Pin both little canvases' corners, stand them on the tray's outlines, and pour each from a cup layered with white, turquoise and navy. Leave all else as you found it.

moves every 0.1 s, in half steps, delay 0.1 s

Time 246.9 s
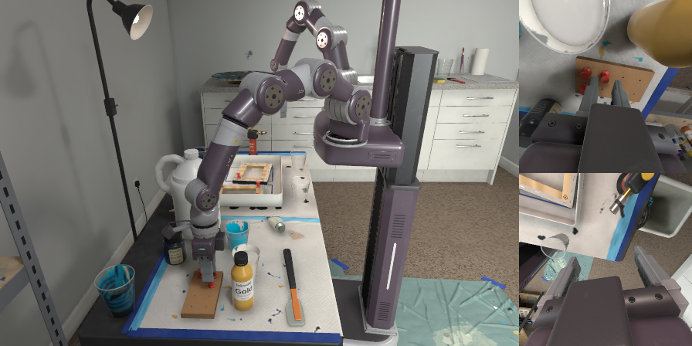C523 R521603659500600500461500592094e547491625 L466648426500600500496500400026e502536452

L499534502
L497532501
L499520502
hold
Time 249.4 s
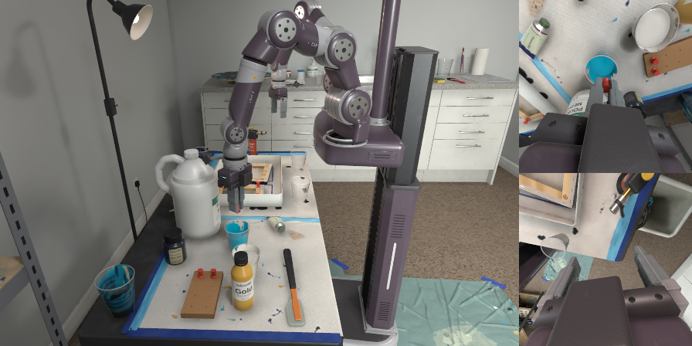C523 R521603659500600500461500592094e547491625 L484620471499600499437499422013e514500482

L528486594501536498500
L527492595501536498500
L523498598501538498500
L519504600503538499500
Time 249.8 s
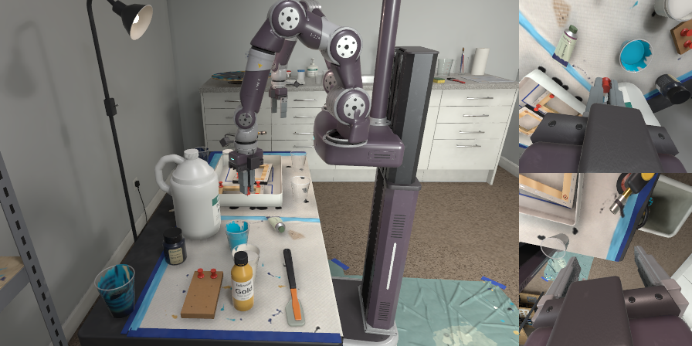C523 R521603659500600500461500592094e547491625 L490617489499600499420498440013e518496492

L518506602503538499500
L517512604502538497500
L515518607502538497500
L511524609503538499500
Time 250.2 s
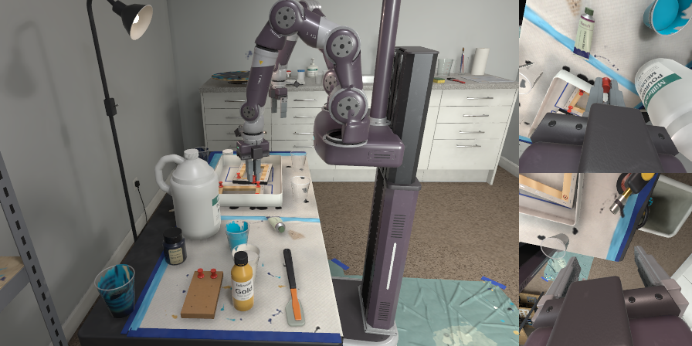C523 R521603659500600500461500592094e547491625 L494618510500600499406499466013e519496505

L509528608503536499500
L508530607503536499500
L505532608503536499500
L504532610503534499500
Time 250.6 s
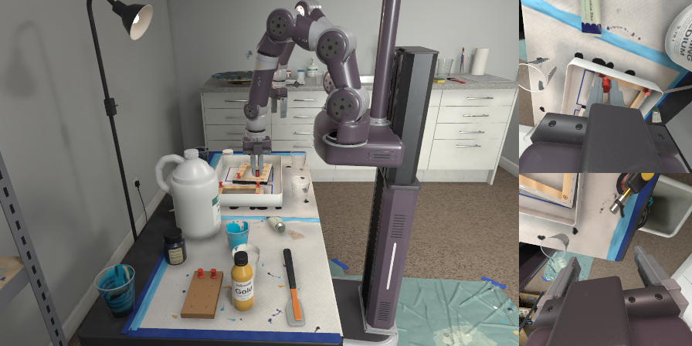C523 R521603659500600500461500592094e547491625 L497623532500600499400500493013e519502520

L505532608503534499500
L505534608503536499500
L505534608503536499500
L505534608502536501500
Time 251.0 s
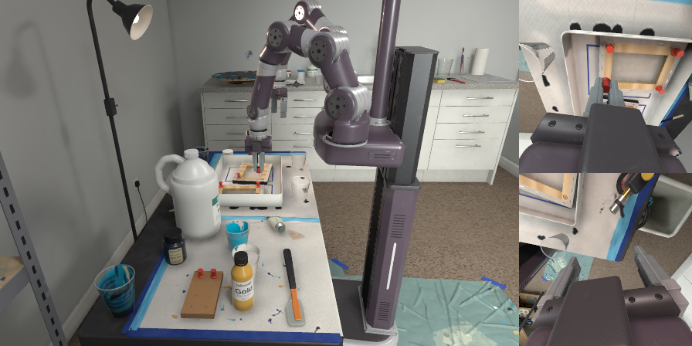C523 R521603659500600500461500592094e547491625 L498630555500600499402500520013e519510535

L504536605502534501500
L502548597503530499500
L501560584503524499500
L498556557503514499500
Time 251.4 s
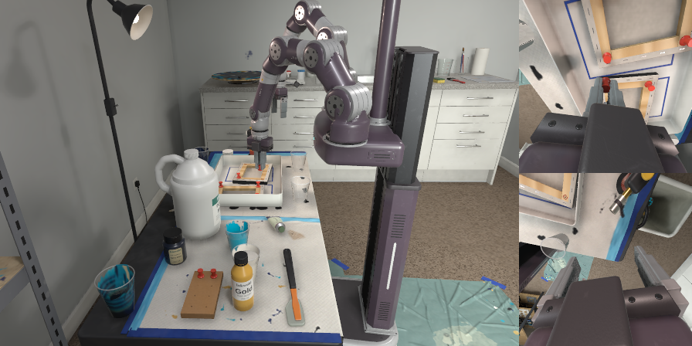C523 R521603659500600500461500592094e547491625 L499638577500600499410500543013e521522549

L498544531
L496526514502502501500
hold
L498504503
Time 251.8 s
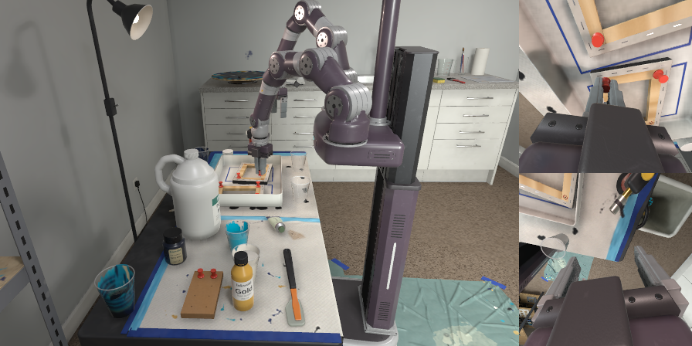C523 R521603659500600500461500592094e547491625 L499647585500600500413500549013e521532554

hold
hold
L501504505
L504506509
L507510516
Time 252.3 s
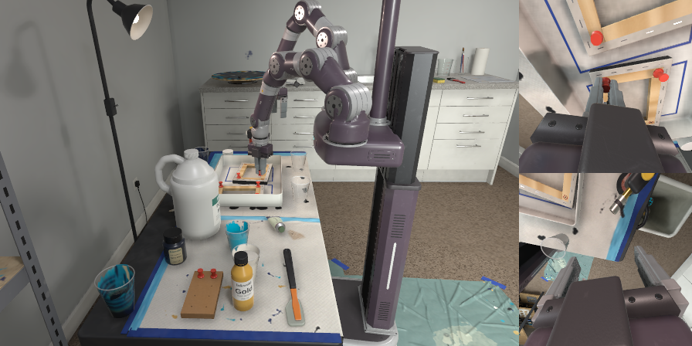C523 R521603659500600500461500592094e547491625 L499647586500600500413500549013e521533554

L510512518
L509512517
L505510510
hold
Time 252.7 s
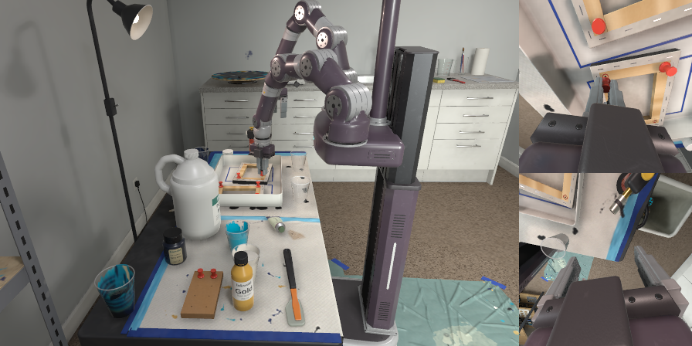C523 R521603659500600500461500592094e547491625 L501649589500600500413500549013e522534556

hold
hold
L496504502
L497506501
L497508501
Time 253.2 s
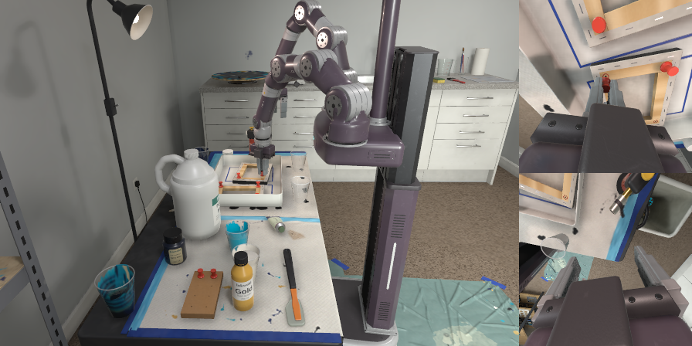C523 R521603659500600500461500592094e547491625 L501650588500600500413500549013e522535556

L497508501
L496506500
L497508501
L499510502
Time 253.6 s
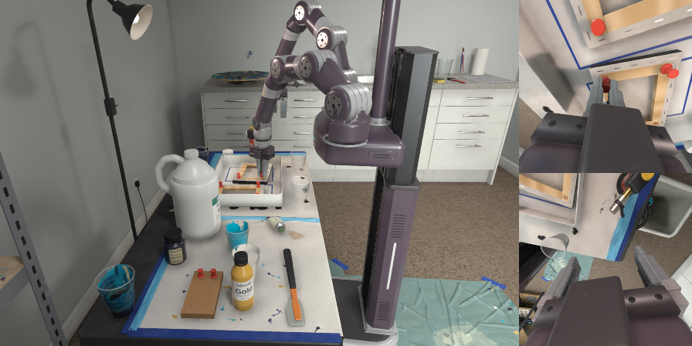C523 R521603659500600500461500592094e547491625 L501650588500600500413500549013e522536556

L499512502
L499518502
L499526502
L499528502
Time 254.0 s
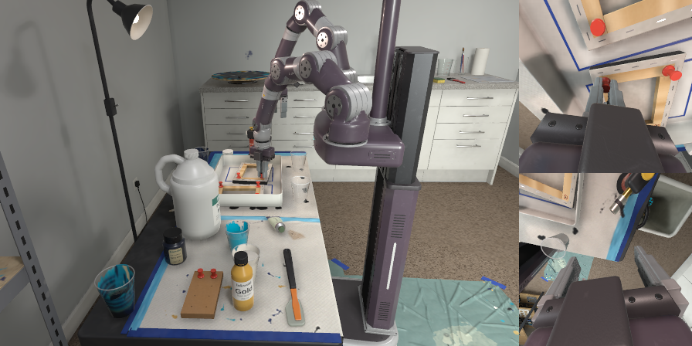C523 R521603659500600500461500592094e547491625 L501653588500600500413500549013e522538556

L499528502
hold
hold
L499514502
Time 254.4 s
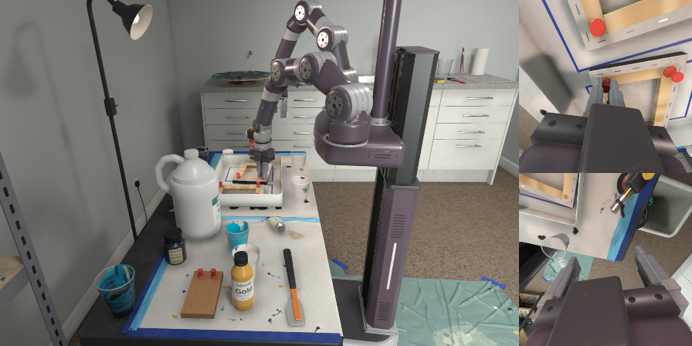C523 R521603659500600500461500592094e547491625 L501653588500600500413500549013e522538556

L499506502
L499504502
hold
hold
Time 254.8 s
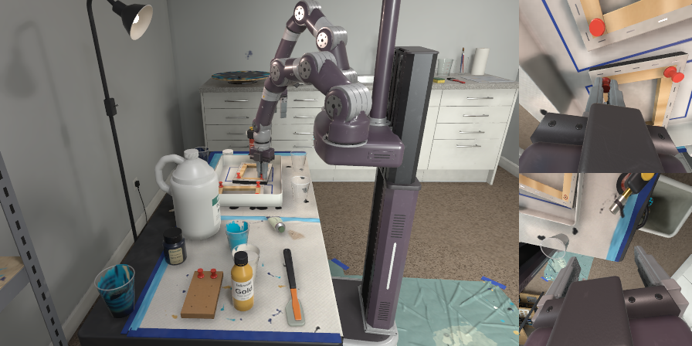C523 R521603659500600500461500592094e547491625 L501653588500600500413500549013e522538556

hold
L499504502500500500512
hold
hold
hold
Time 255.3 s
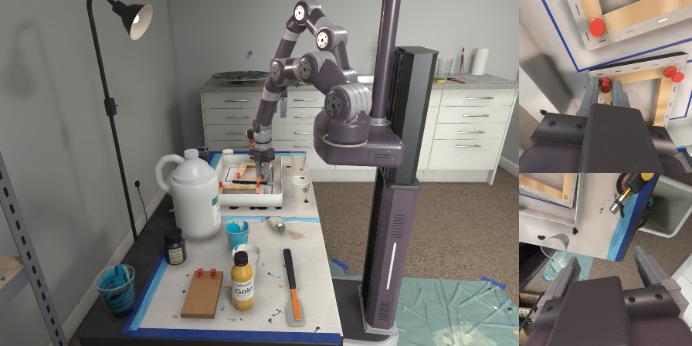C523 R521603659500600500461500592094e547491625 L501653588500600500413500549025e522538556

L499500502
L499486502
L498470499
L492454486
L485444467500504500500
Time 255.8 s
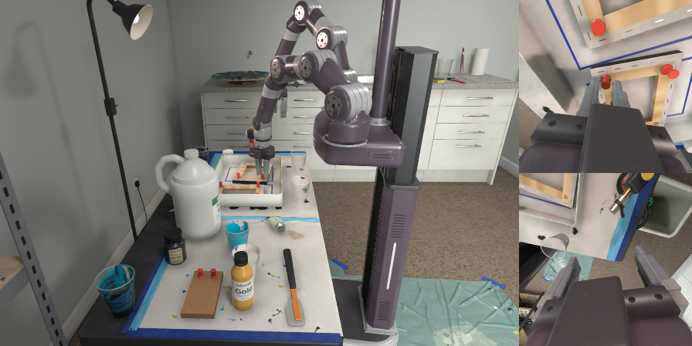C523 R521603659500600500461500592094e547491625 L501649588499600500413499549025e522535556

L482448433500512500500
L485458400498518499500
L489466383498520499500
L492472378498522499500
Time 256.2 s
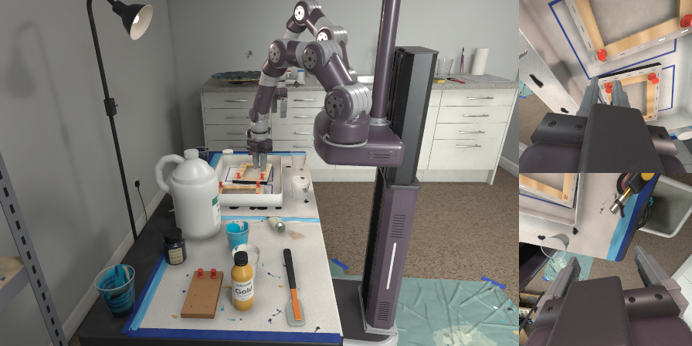C523 R521603659500600500461500592094e547491625 L498636570499600501418499558025e519517542

L493474377497524501500
L493472377497524501500
L490472377496522500500
L490472377496522500500
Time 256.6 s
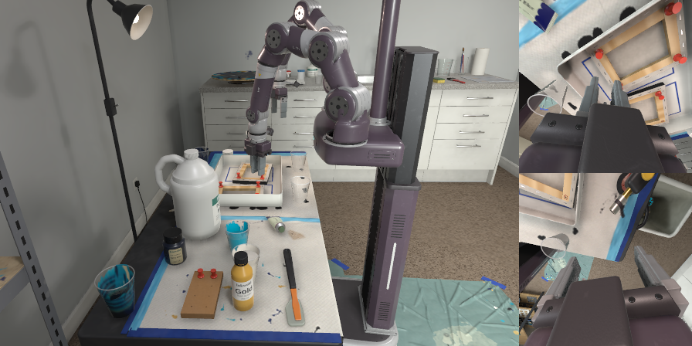C523 R521603659500600500461500592094e547491625 L497630547499600502428498570025e517509530

L491474375496524500500
L489474374497524501500
L485478374498524499500
L480484374496524500500
